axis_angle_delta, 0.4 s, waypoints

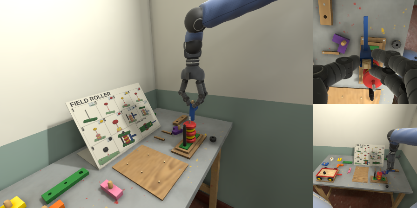R 754 -29 185, 1 0 -100, -77 -64 -1, 15, tips 0 -18 176, 15 20 178, -15 18 177. Base. Camera 124 276 423, 93 -19 -32, -22 -97 -7

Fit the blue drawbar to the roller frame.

position: -3.9 0.5 -3.7; rotation: 0.07 1.00 0.01 0.8; gripper: 0.0; thumb: 0.0 0.4 -0.1; index: 0.0 -0.5 -0.2; middle: 0.0 -0.2 -0.1
base: 0.0 0.0 0.0
